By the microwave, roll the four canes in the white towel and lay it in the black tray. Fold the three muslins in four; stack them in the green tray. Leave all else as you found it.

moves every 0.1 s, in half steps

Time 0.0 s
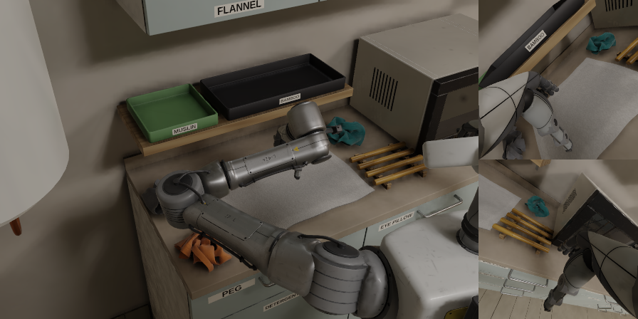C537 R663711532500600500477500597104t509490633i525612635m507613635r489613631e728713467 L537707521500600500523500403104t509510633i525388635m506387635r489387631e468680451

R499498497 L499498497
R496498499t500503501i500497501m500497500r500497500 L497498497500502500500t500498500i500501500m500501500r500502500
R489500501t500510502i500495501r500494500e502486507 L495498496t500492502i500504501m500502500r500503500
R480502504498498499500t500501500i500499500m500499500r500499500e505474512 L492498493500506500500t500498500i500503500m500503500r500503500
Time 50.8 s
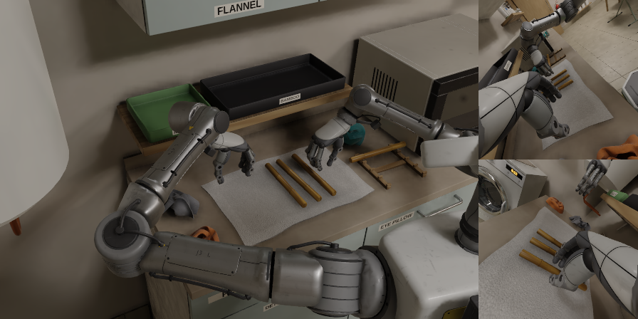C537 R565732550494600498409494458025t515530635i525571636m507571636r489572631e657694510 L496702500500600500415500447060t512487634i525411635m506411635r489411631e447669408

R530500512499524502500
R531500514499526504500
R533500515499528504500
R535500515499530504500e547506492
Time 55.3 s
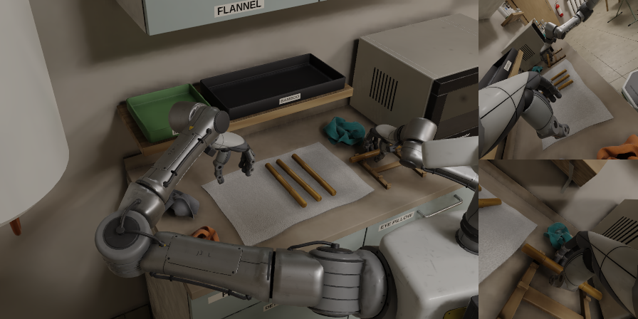C537 R610741576490597522459476588027t515530635i525572636m507572636r489573631e695720491 L496702500500600500415500447060t512487634i525411635m506411635r489411631e447669408

R502498501t500505499i500497499m500498499
Rt501512497i499494498m500496498r500496500
Rt500501500i500499500m500499500
R501498498t500505499i499496500m500498500r500495500
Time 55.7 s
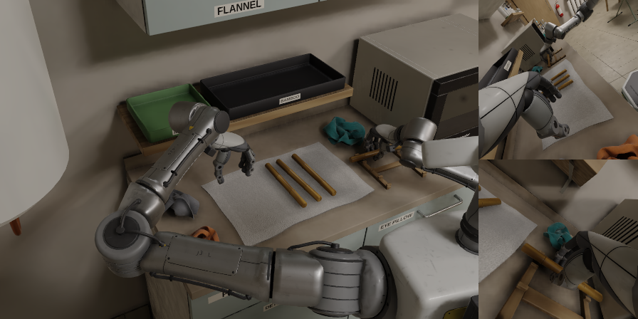C537 R610741576490597522459476588019t516534634i525569635m507569635r489569632e695720491 L496702500500600500415500447060t512487634i525411635m506411635r489411631e447669408

Rt501512496i499492498m500496499
R500498500t502521493i499488496m500494498r500496499
Rt502520493r500496498
Rt501519494r500496498
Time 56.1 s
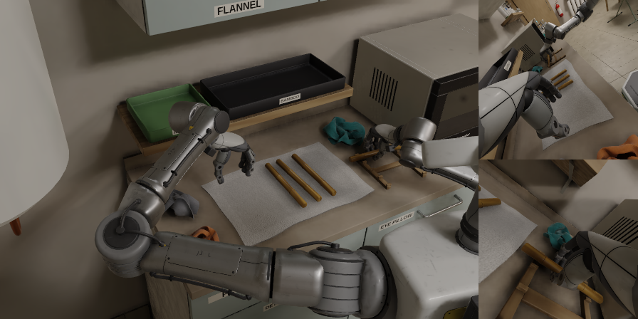C537 R610741576490597522459476588016t516535634i525567635m507567635r489567632e695720491 L496702500500600500415500447060t512487634i525411635m506411635r489411631e447669408

Rt501519494
Rt501519494r500497499
Rt501520493
Rt501520493
R501494498t501519493
R501486498t501519493
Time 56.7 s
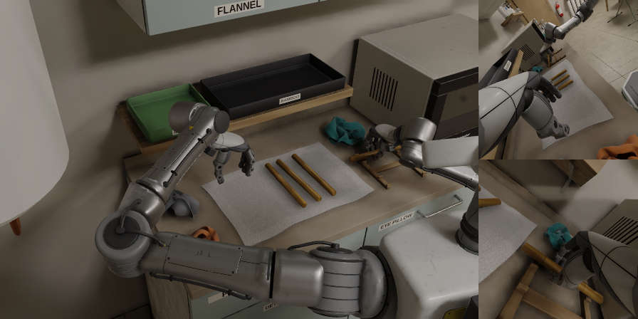C537 R610741576490597522459476588016t516535634i525567635m507567635r489566631e695720491 L496702500500600500415500447060t512487634i525411635m506411635r489411631e447669408

R501474496t501519493
R501462496t501519494
R500454494t501519494
R498452493t501519494
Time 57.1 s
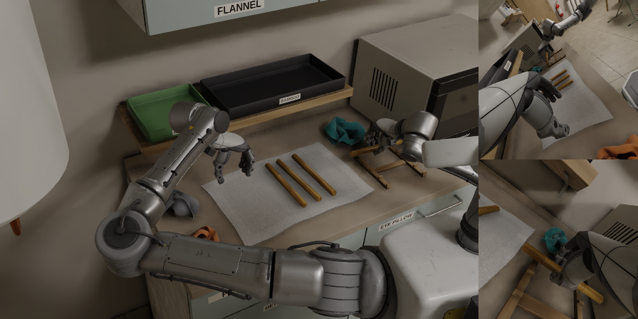C537 R609734576489597522459476588016t516535634i525567635m507567635r489566631e695717493 L496702500500600500415500447060t512487634i525411635m506411635r489411631e447669408

R498460493t501519493
R498468493t501519493
R496480492t501519493
R494490492500498500500t501519494
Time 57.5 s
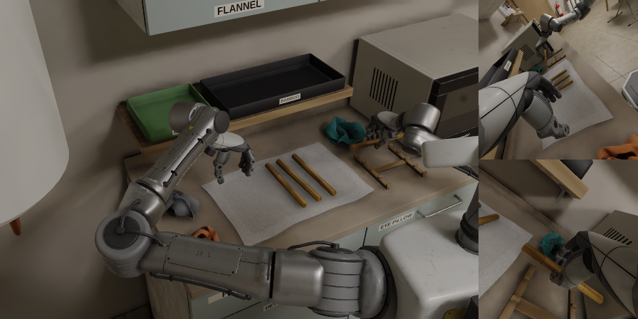C537 R609728575490597522460476588016t516535634i525567635m507567635r489566631e695714494 L496702500500600500415500447060t512487634i525411635m506411635r489411631e447669408

R490496491500494500500t501519494
R487500489500492500500t501519494
R481500488498488499500t501519493
R478500484498484499500t501519493
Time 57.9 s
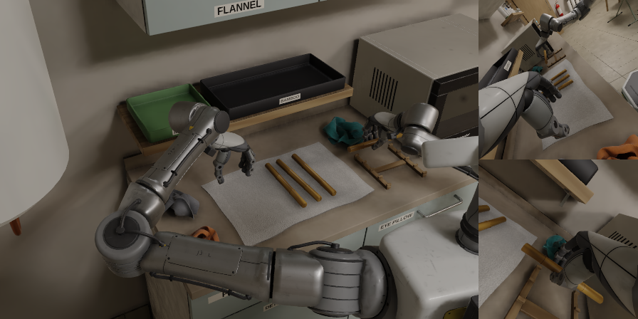C537 R605728573489597521455476586016t516535634i525567635m507567635r489566631e694713495 L496702500500600500415500447060t512487634i525411635m506411635r489411631e447669408

R474498483498480499500t501519493
R471500480498478499500t501519493
R467500479498476499500t501519493
R465502478498474499500t501519494
